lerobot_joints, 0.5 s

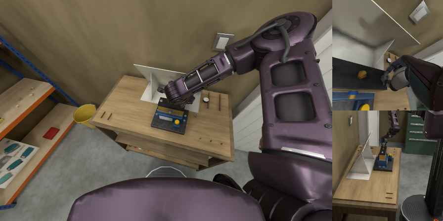R joints 108 18 -131 118 65 -81 147, 458 -86 192, 0 0 -100, 74 -67 0, 2, tips 6 30 104, 16 52 104, 6 38 53, -9 36 47, -18 35 43. Torso joints 785. Base. Head 0 57. Camera 121 0 653, 54 0 -84, 0 -100 0
{"j1.pos": 108.3, "j2.pos": 17.8, "j3.pos": -130.8, "j4.pos": 118.4, "j5.pos": 64.9, "j6.pos": -81.0, "j7.pos": 146.8, "grip.pos": 3, "thumb_x.pos": 6.3, "thumb_y.pos": 30.2, "thumb_z.pos": 103.5, "index_x.pos": 15.9, "index_y.pos": 52.1, "index_z.pos": 104.2, "middle_x.pos": 5.7, "middle_y.pos": 37.9, "middle_z.pos": 52.8, "ring_x.pos": -8.8, "ring_y.pos": 35.7, "ring_z.pos": 47.1, "little_x.pos": -18.1, "little_y.pos": 34.7, "little_z.pos": 42.9, "t1.pos": 785.0, "forward.pos": 0.0, "left.pos": 0.0, "turn_left.pos": 0.0, "pan.pos": 0.0, "tilt.pos": 57.1}

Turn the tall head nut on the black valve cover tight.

{"j1.pos": 108.4, "j2.pos": 17.8, "j3.pos": -130.7, "j4.pos": 118.2, "j5.pos": 65.5, "j6.pos": -81.1, "j7.pos": 146.7, "grip.pos": 24, "thumb_x.pos": 11.4, "thumb_y.pos": 16.7, "thumb_z.pos": 103.8, "index_x.pos": 13.9, "index_y.pos": 63.6, "index_z.pos": 105.4, "middle_x.pos": 5.7, "middle_y.pos": 36.9, "middle_z.pos": 58.8, "ring_x.pos": -7.8, "ring_y.pos": 32.7, "ring_z.pos": 50.1, "little_x.pos": -17.1, "little_y.pos": 32.7, "little_z.pos": 44.9, "t1.pos": 785.0, "forward.pos": 0.0, "left.pos": 0.1, "turn_left.pos": 0.0, "pan.pos": 0.0, "tilt.pos": 57.1}
